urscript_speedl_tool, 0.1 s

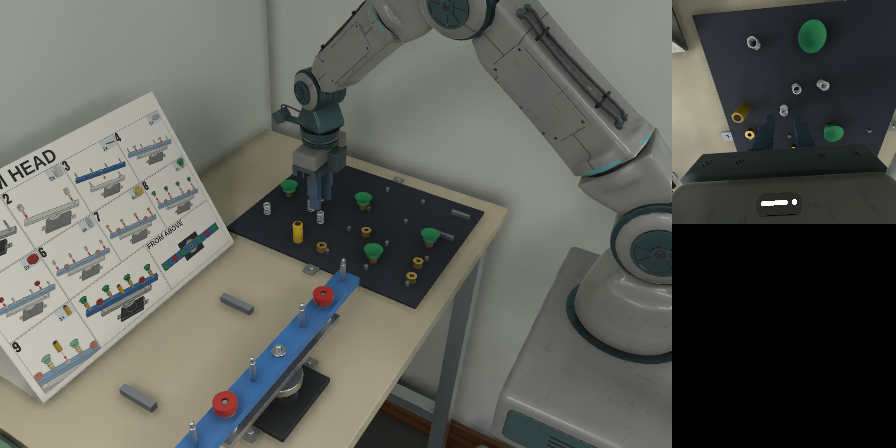R -16 682 979, 1 100 0, 51 0 86, 26. Base. Camera 738, 1 60 80, 100 -2 0

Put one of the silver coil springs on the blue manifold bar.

speedl(in_tool([0.001, 0.001, 0.042, 0.00, 0.00, 0.00]), a=5)
rq_move(195)
set_base([0.000, 0.000, 0.00])
